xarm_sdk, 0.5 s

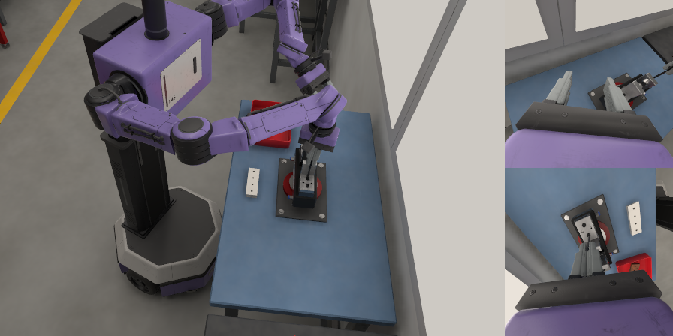R 574 -21 1069, -1 0 -100, -98 -19 0, 4. L 532 204 1085, 80 -18 -58, -21 -98 0, 60. Base. Camera 761 -841 1980, -26 59 -76, 87 48 7
right.set_servo_cartesian([573.5, -20.9, 1068.6, 179.7, 0.1, -78.8])
right.set_gripper_position(40)
left.set_servo_cartesian([532.4, 204.4, 1084.8, 179.7, -54.8, -12.1])
left.set_gripper_position(541)
base.move(0.0, 0.0, 0.0)

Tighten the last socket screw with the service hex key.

right.set_servo_cartesian([576.9, -17.6, 1068.3, 179.9, -0.1, -2.4])
right.set_gripper_position(4)
left.set_servo_cartesian([532.5, 204.3, 1084.8, 179.7, -54.8, -12.1])
